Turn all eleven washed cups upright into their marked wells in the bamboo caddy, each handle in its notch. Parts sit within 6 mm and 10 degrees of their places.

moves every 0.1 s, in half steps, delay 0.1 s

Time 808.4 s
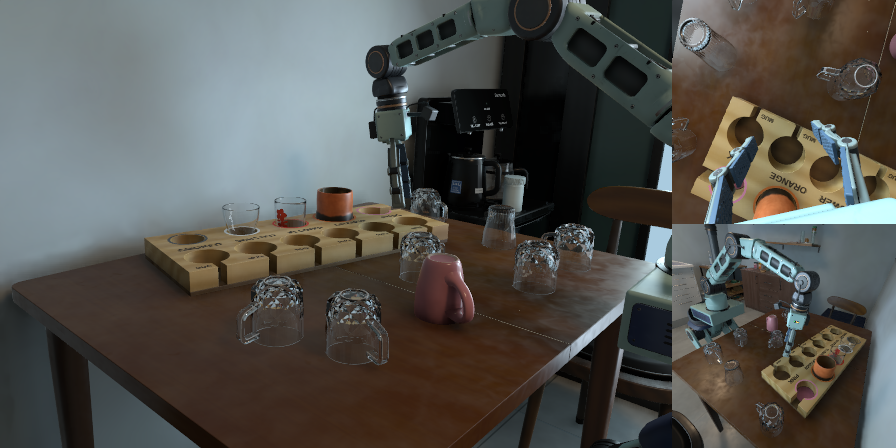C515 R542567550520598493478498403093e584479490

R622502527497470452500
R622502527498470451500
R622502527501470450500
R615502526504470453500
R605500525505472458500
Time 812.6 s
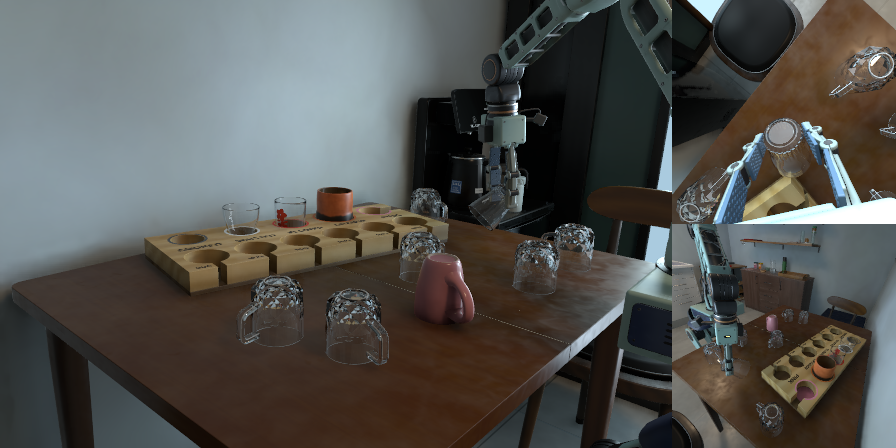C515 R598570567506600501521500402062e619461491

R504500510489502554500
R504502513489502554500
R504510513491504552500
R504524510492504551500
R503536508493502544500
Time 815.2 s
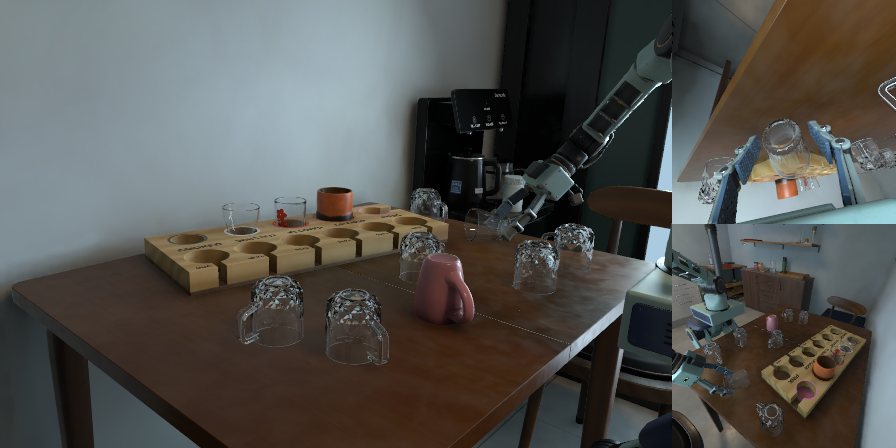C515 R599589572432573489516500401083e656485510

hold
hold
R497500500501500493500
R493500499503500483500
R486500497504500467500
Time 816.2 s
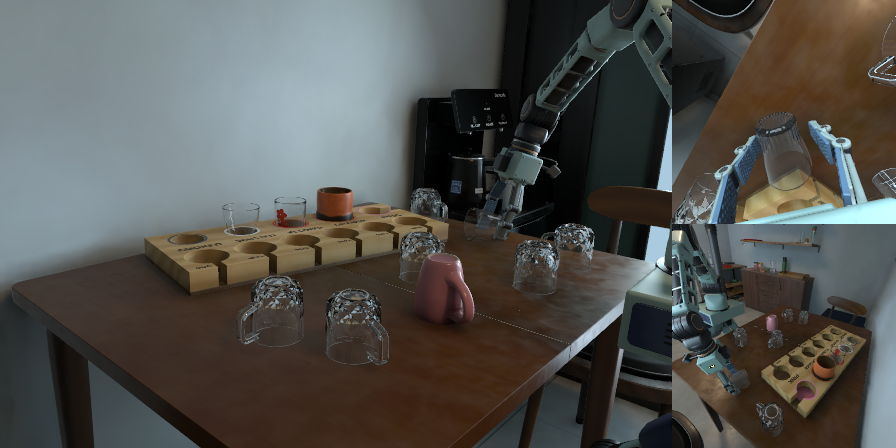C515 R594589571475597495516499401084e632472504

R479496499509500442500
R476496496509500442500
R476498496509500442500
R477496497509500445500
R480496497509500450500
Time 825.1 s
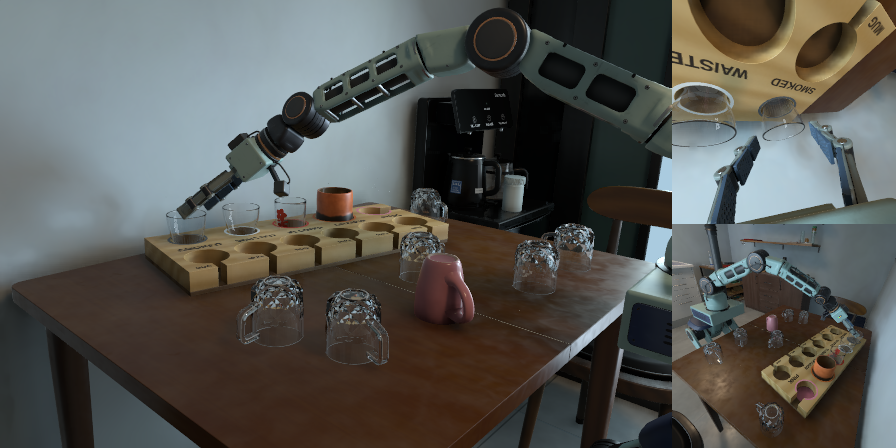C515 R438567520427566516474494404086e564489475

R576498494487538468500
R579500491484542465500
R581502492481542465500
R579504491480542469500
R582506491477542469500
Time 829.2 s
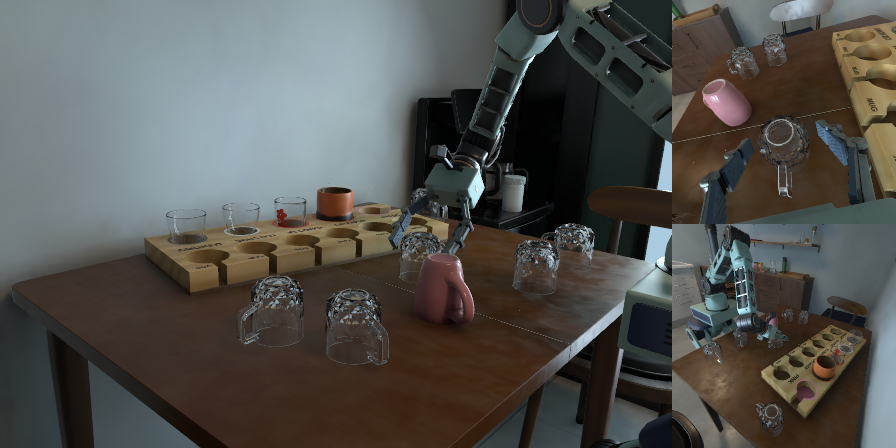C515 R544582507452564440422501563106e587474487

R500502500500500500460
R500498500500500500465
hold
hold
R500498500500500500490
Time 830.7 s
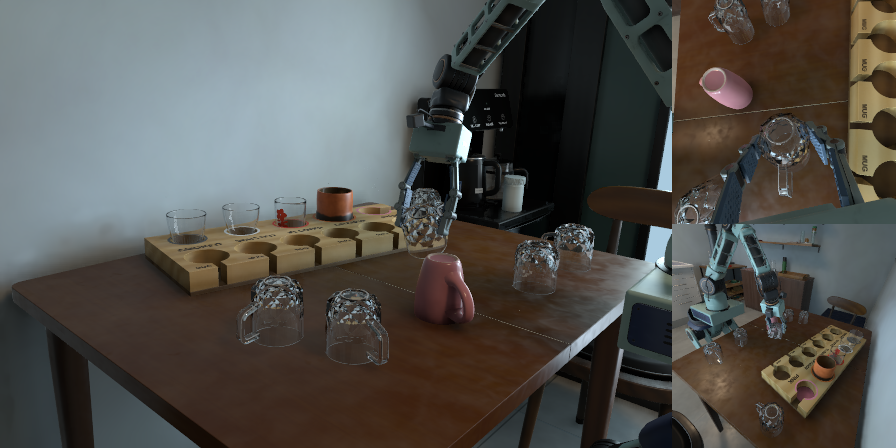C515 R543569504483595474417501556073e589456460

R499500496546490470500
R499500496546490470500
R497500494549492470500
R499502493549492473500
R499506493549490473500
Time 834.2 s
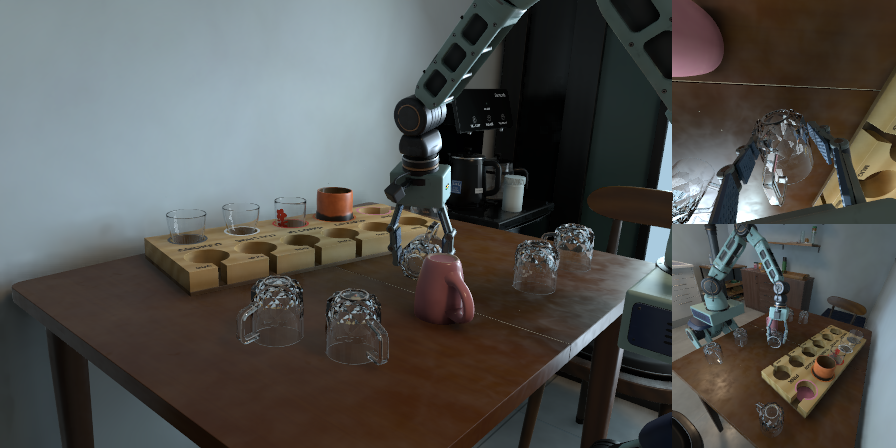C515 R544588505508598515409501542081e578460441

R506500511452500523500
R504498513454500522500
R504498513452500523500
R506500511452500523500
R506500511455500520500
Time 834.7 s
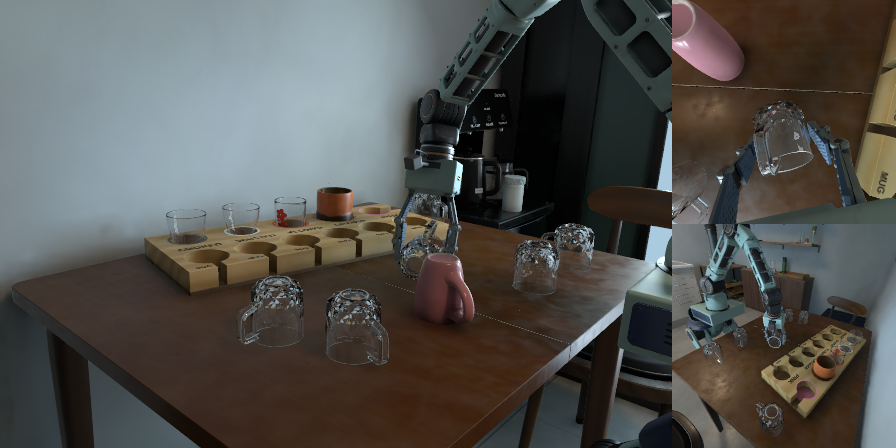C515 R545587508487595472409500542081e587461469

R504500510461500517500
R504500507469500514500e505542558
R504500504479500510500
R501500501489500506500
R500500500494500503500
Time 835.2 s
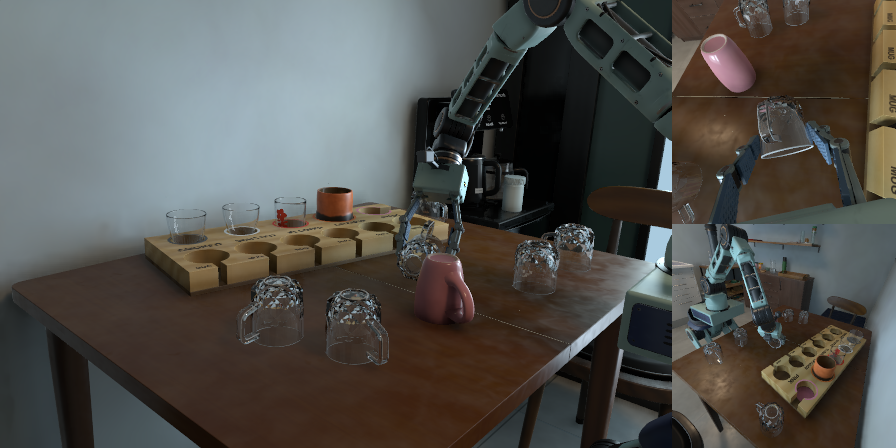C515 R546587511475580446409501542081e589472487

hold
hold
hold
hold
hold
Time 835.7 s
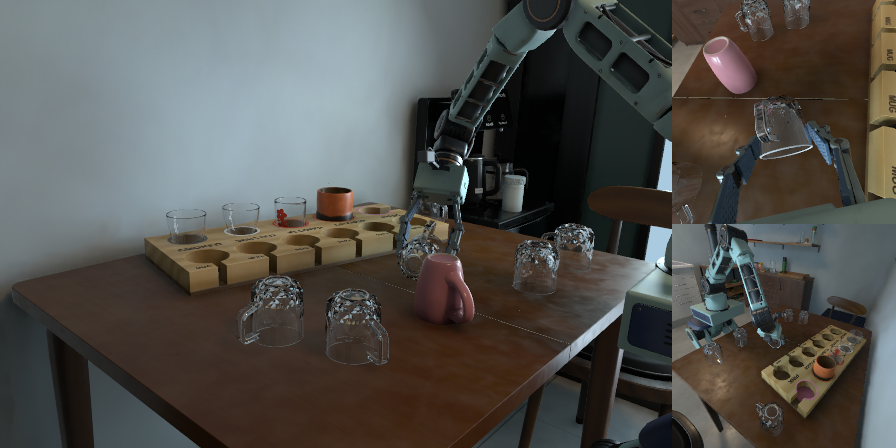C515 R546587511475579445409500542081e590473489

hold
hold
hold
hold
R500500500500500500482
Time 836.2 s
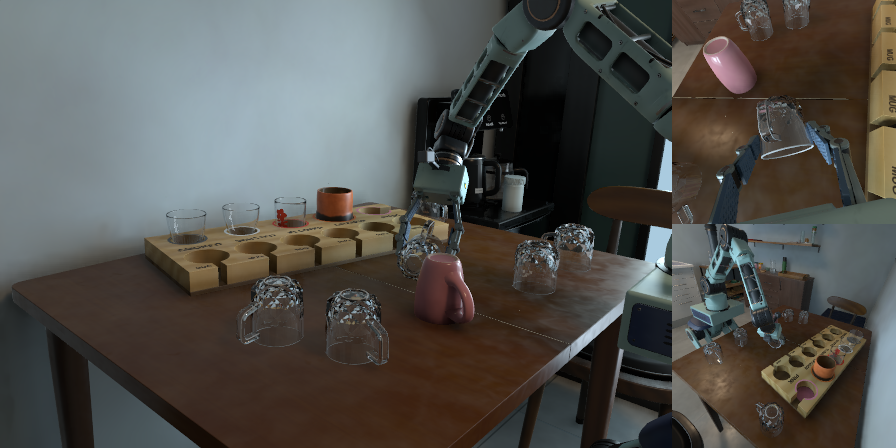C515 R546587511475579445409500542081e590473488

hold
hold
hold
R500500500503500500490
R500496500508500497490
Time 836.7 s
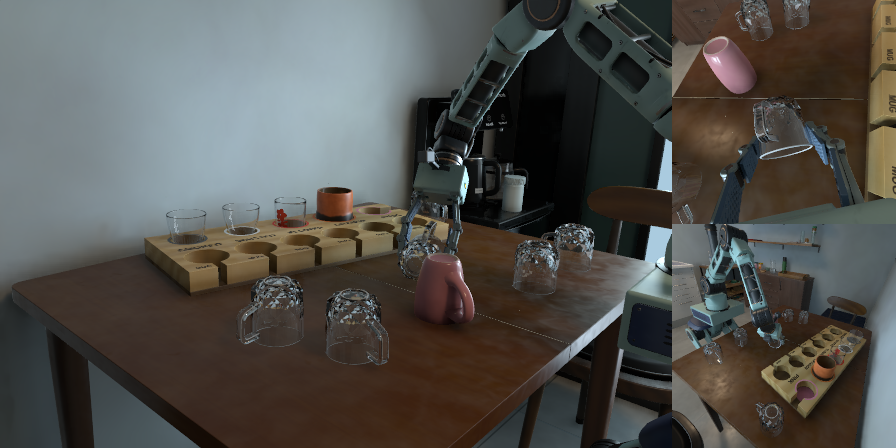C515 R546587511475579445409500542074e590473488

R501492501517500491500
R501488501528500486500
R501482501538500481500
R503478503546500478500
R500478503548500477500
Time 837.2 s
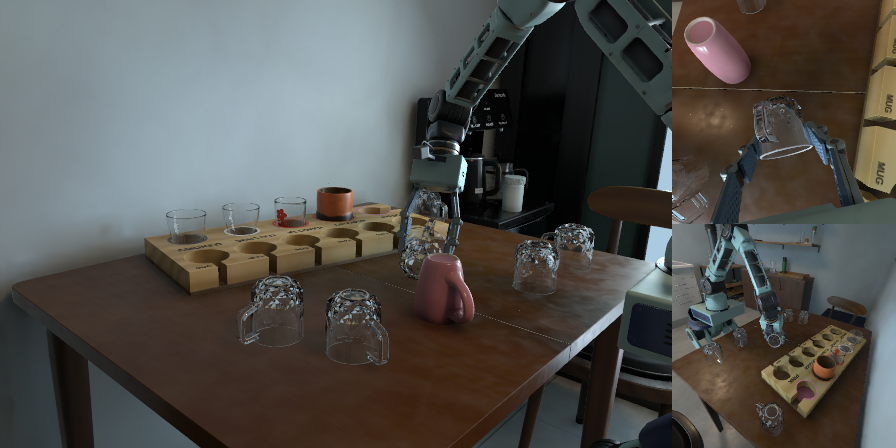C515 R547584511485593468409500542074e589464476

R496472504545498477500
R486464503542494480500
R469452500538490484500
R448444499532484487500
R425444499530478490500
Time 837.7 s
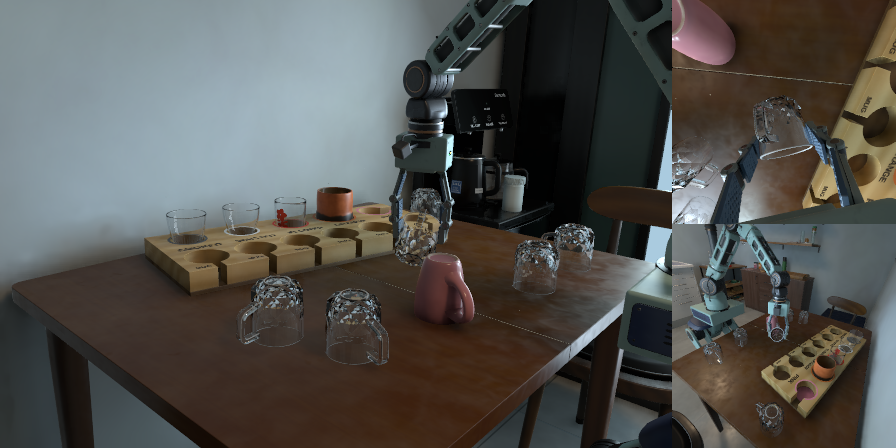C515 R542574512503600508407500537074e587455452

R407452501530472490500
R394470500532466493500
R387488498534464494500
R380494497537462497500
R378498498537462500500
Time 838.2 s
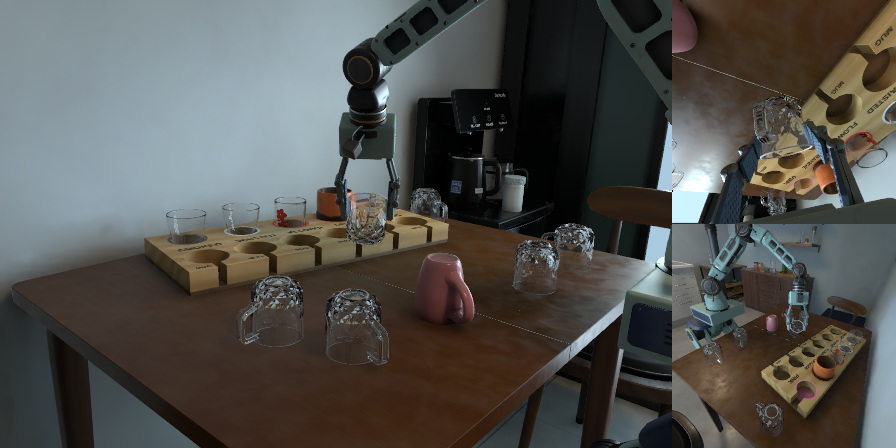C515 R515565512504592538400501508074e577460440

R377498497538462504500
R380498500537462505500
R378498498537462508500
R385498500533464510500
R404496498527468510500
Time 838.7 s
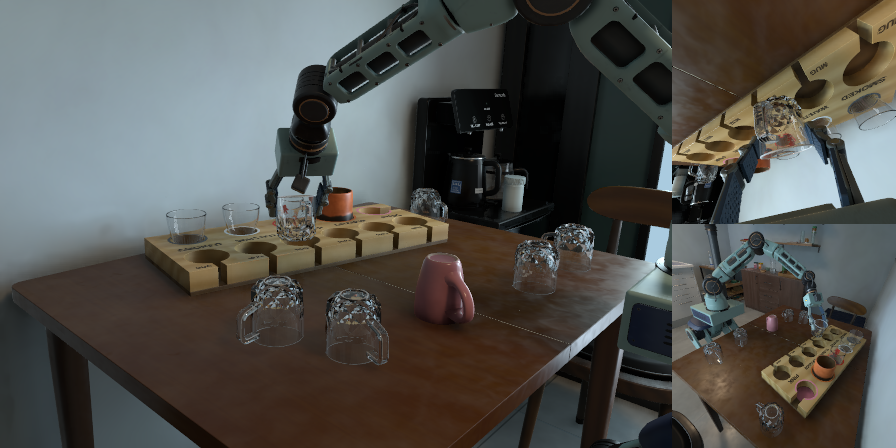C515 R481565511482574565404500473074e564475426

R424496498523474508500
R449498500516484507500
R473500502509492506500
R492500503
R499498501501498501500
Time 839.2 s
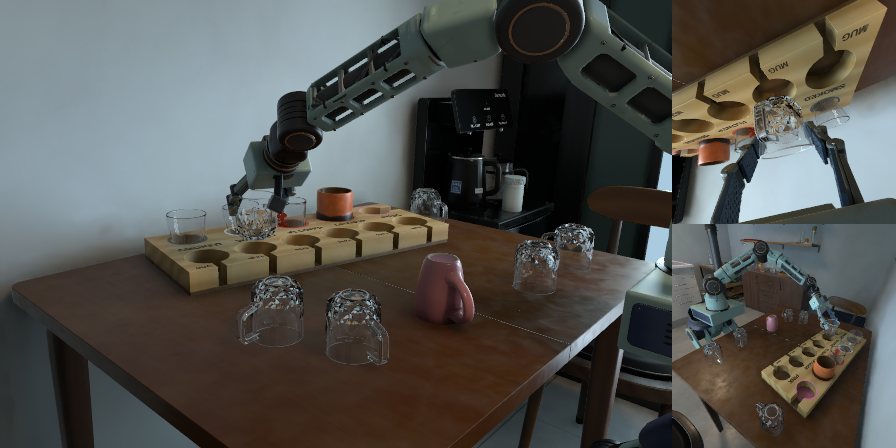C515 R466565510466561571410500457074e558485420

hold
hold
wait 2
R500504500
R500510500499502501500
R500518500
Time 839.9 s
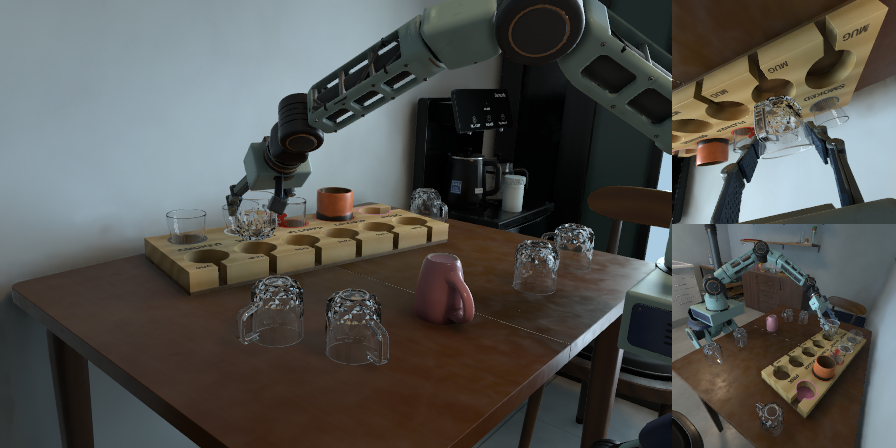C515 R466566511466561571410500457074e558485419

R501524499500502503500
R501530499
R501532499
R500530500
R500528500
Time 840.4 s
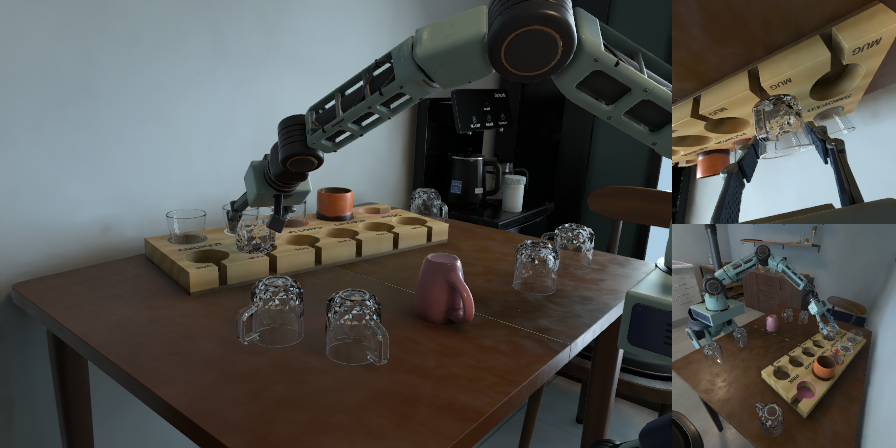C515 R466573510466561572409498458074e555490418

R500522500
R500518500
R501512499
R501508499
hold
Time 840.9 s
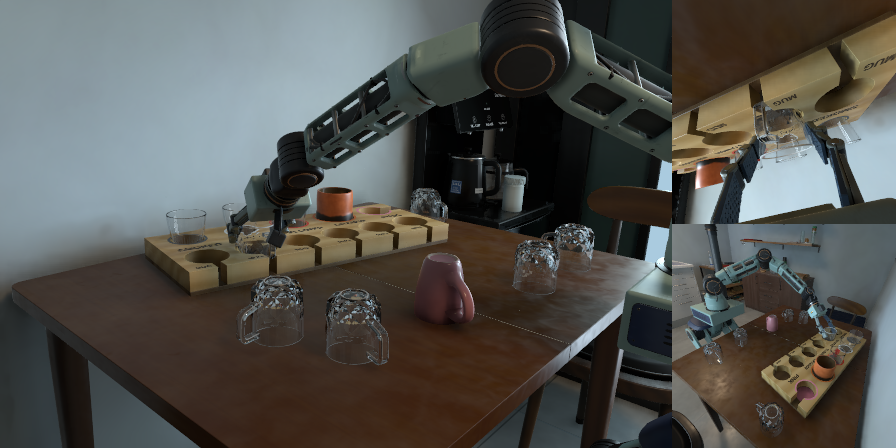C515 R466579510466561572409498458074e554494417

hold
R501502501500500500510
R501502501500500500507
hold
R500500500
R501494496
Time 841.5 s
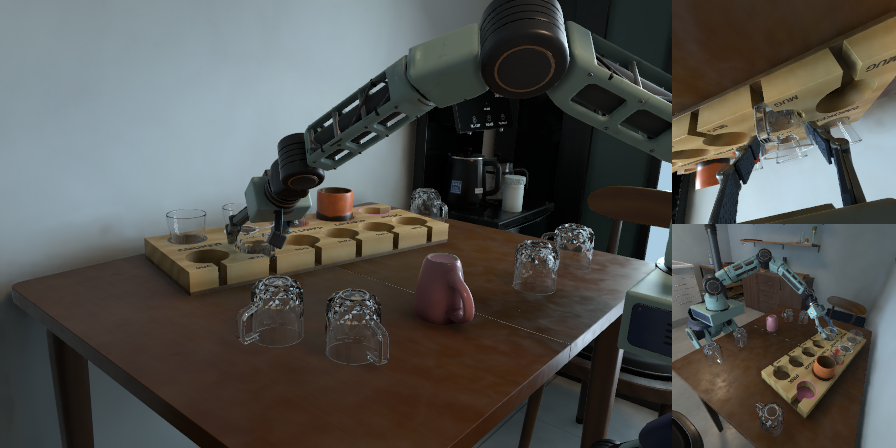C515 R466579511466561572409498458081e553494417

R504484490
R510466482500502500500
R518448476499504499500
R528438486494512497525
R540440514486522494500
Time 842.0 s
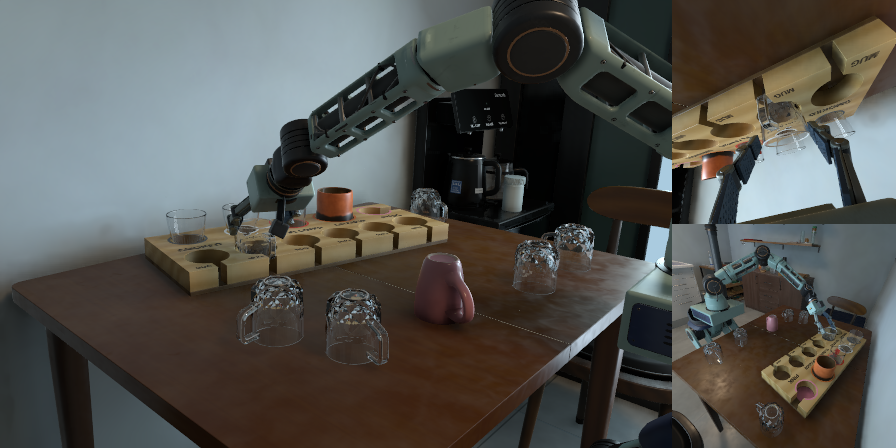C515 R468572507467561572409498459081e557489414

R547458541479532493500
R556474560476542493500
R560490565472546495500
R561498569470548496500
R563500570472548500500
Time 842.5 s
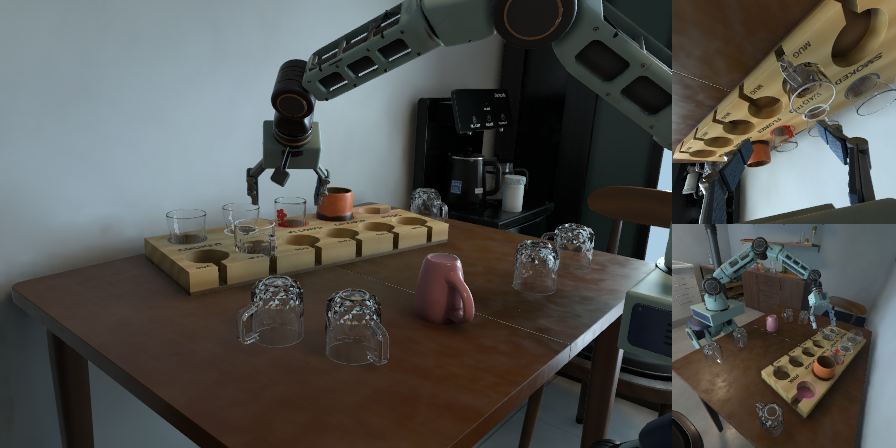C515 R481562517493576565400498491106e559481431

R561504569472548503500
R561502569470548507500
R561500569472546509500
R560500567473546510500
R560502567473548513500
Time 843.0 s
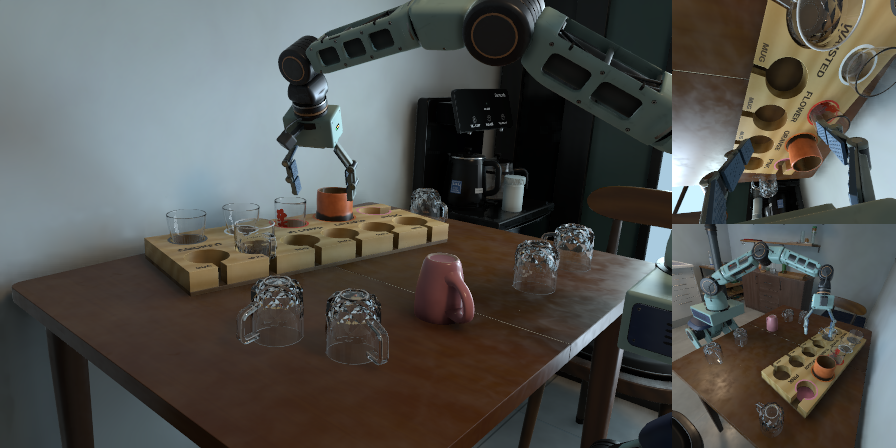C515 R498562536514591540407499536106e558486457

R560504567475548514500
R560500570478548517500
R559500569479546521500
R559500569480546523500
R559500569482548524500
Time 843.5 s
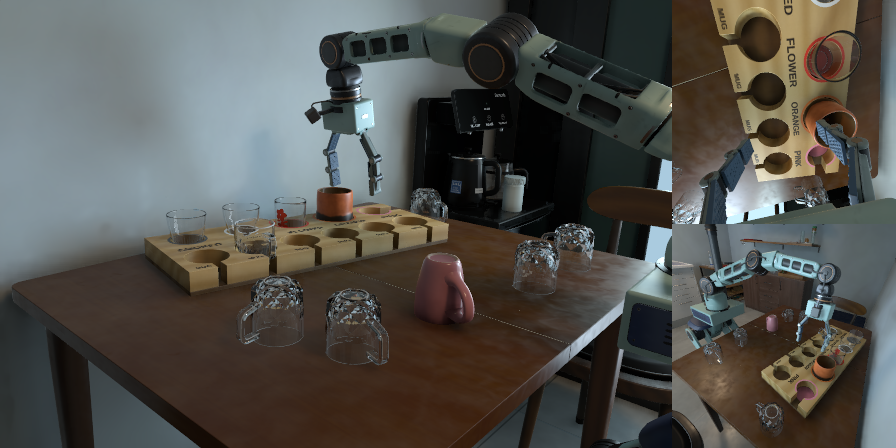C515 R514562555511599511433499574106e567494483

R560502570485548524500
R557500567488546527500
R557498570490548527500
R557498570493548527500
R557500570496548530500
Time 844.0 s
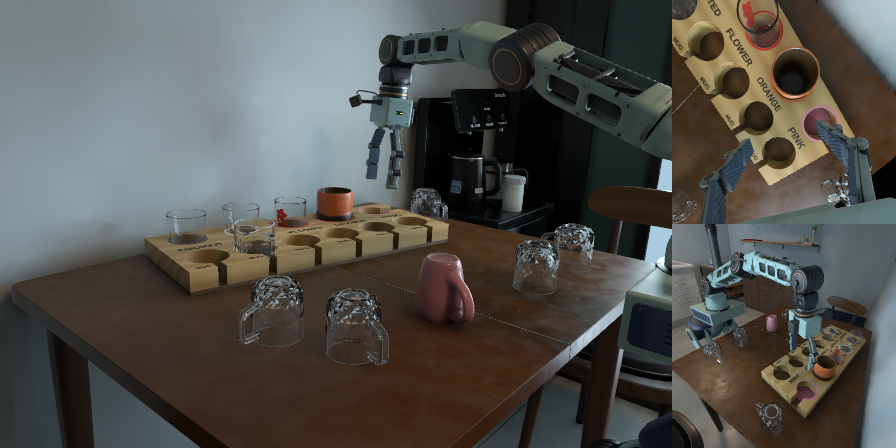C515 R530562574488599497473500596106e583495500

R556500569499546530500
R559500572502548530500
R559500572503548528500e541468504
R559498572506546528500
R559502572509546528500
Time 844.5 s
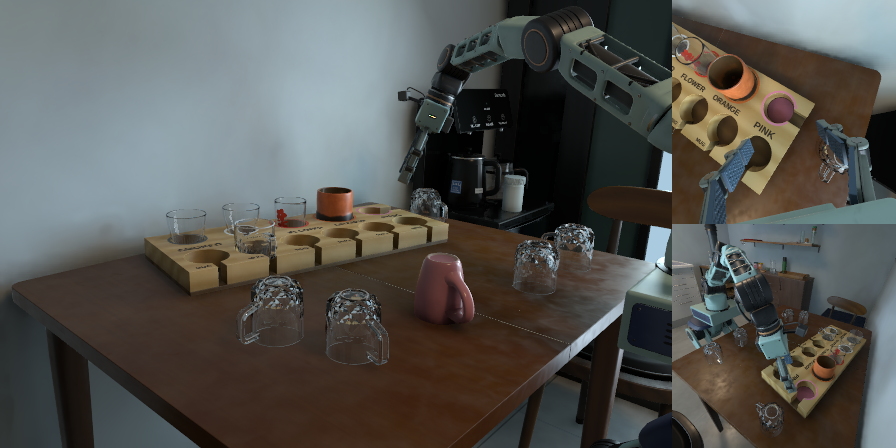C515 R546562593462592506518501598106e596487505

R556508569512546525500
R547518558510540521500
R536526546511532517500
R529530534509522511500
R516524518506512506500
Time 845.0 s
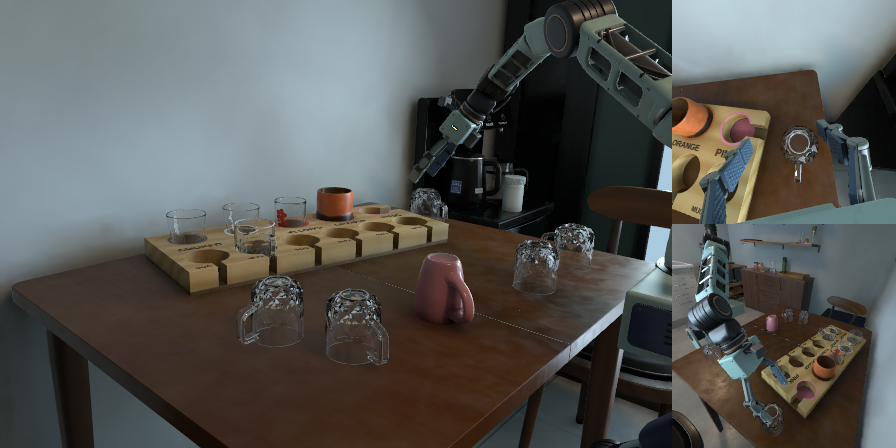C515 R560566610450580531554501584106e605482505

R510518510503508503500
hold
hold
hold
hold
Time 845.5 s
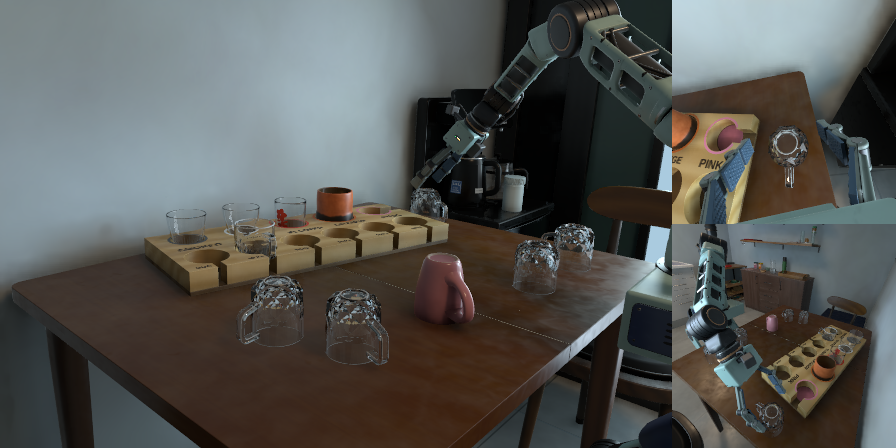C515 R562570613449578537560501580106e606482506

hold
R500508500
R499518501
R500534500500502500500
R500544500
R500546500500502500500
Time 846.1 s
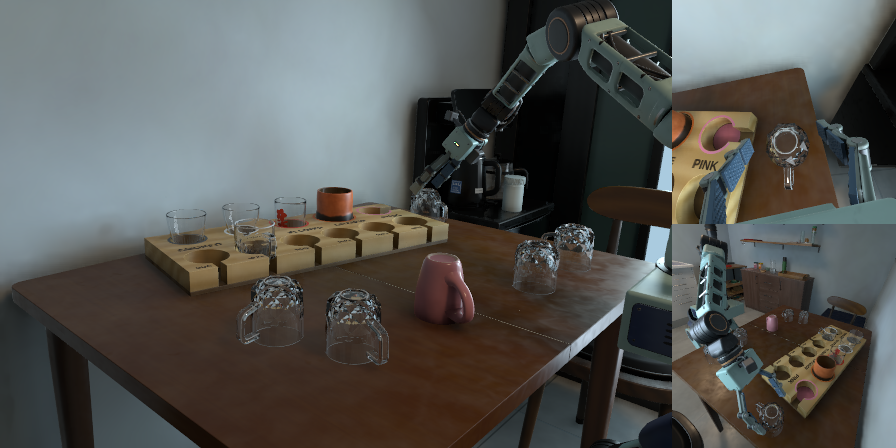C515 R562575613450578537560501580106e606483507

R500538500
R501526499
R501516501500500500460
R500508500500500500460
R499502499500500500460
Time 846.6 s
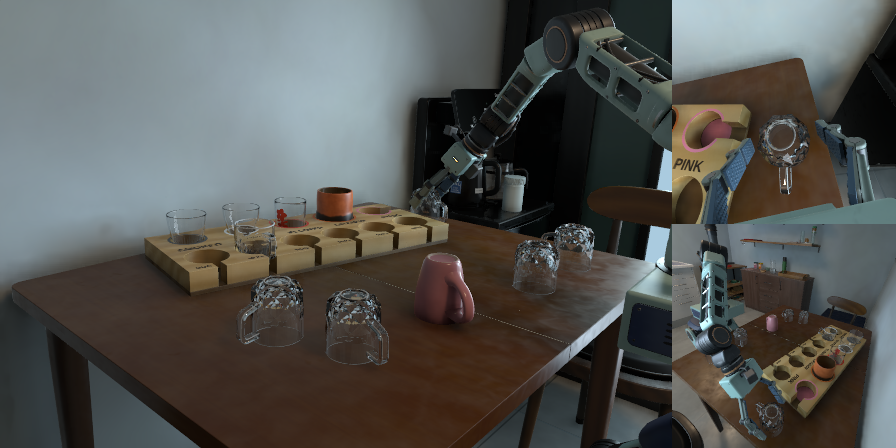C515 R562583613450578537561501579099e606487509

R500500500500500500468
hold
R500500500
R500498500500500500490
R500490500499500499490
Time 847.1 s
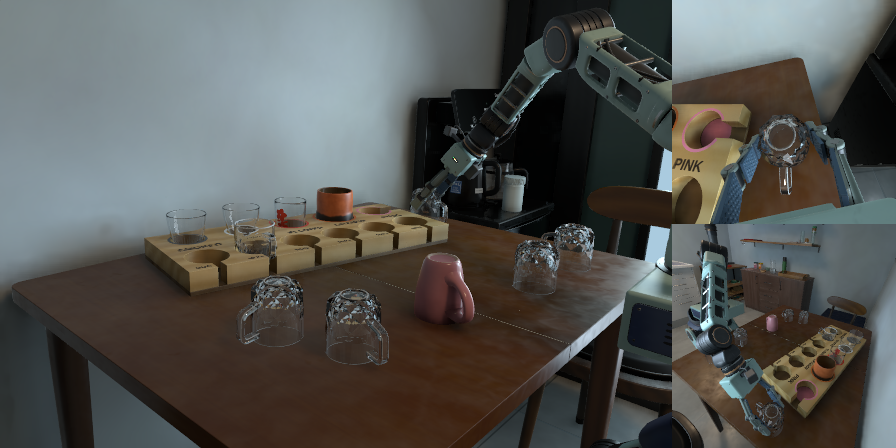C515 R562583613450578537561501579073e606487509

R499476496
R498450484496496493500
R500426469491490486500
R495420451486484477500
R495432436480480472500
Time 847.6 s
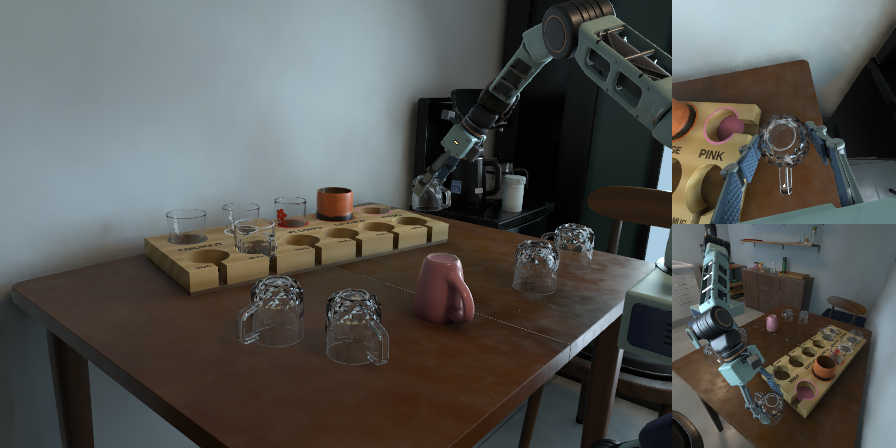C515 R562571608454583531557500582073e604482505

R497454426478476465500
R498474419477474461500
R496488418478474456500
R496498415480472455500
R495500414483472455500
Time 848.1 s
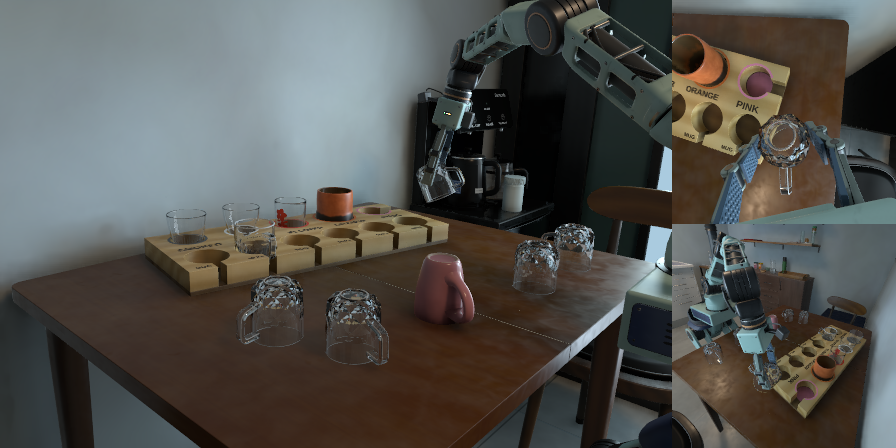C515 R561562587483598506537501593073e594481499

R498500414484472453500
R496498412487472453500
R498500414488472452500
R499498415492474451500
R496500415495472451500
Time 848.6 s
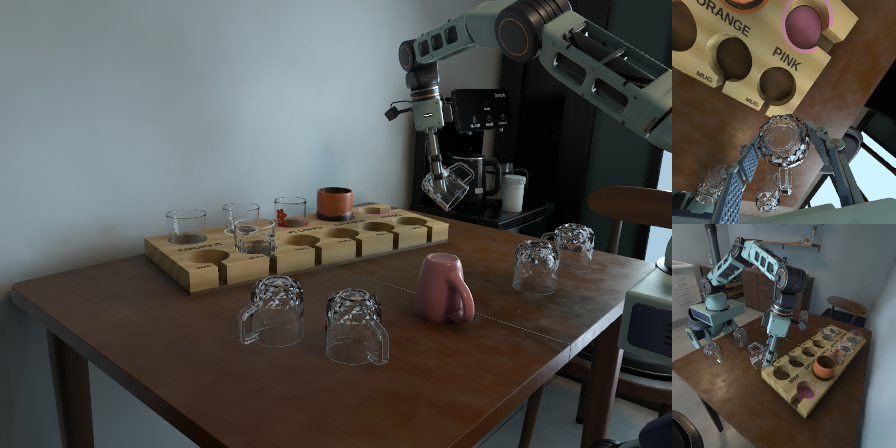C515 R560562564526596495512502599073e580483489

R496500415497472452500
R496508418498474453500
R497526424501474453500e437530421
R497544429502476458500
R498558439504480465500
